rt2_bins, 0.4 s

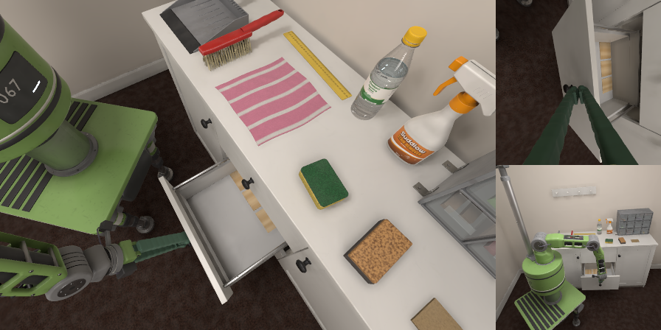R 562 -215 509, 38 38 -84, 59 60 54, 0. Camera 806 -253 1271, -10 42 -90, 98 21 -1

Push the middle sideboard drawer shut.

0 165 166 128 128 128 128 255
